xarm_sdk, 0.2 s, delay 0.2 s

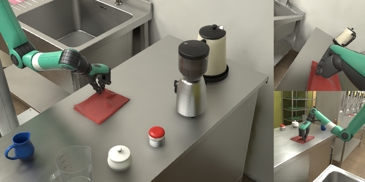R 610 145 933, 0 5 -100, 16 99 5, 0, tips 21 46 154, 25 66 155, 9 55 79. Camera 1729 -768 2027, -55 56 -61, 73 68 -4
arm.set_servo_cartesian([609.8, 145.2, 933.4, 177.0, -0.5, 171.1])
arm.set_gripper_position(0)
arm.move_thumb(21.3, 45.7, 154.4)
arm.move_index(24.8, 65.5, 155.2)
arm.move_middle(8.5, 55.4, 78.9)

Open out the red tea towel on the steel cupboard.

arm.set_servo_cartesian([622.7, 145.2, 959.5, 179.4, -0.4, 158.7])
arm.move_thumb(22.5, 63.2, 149.3)
arm.move_index(27.8, 49.6, 150.2)
arm.move_middle(8.6, 55.5, 78.8)
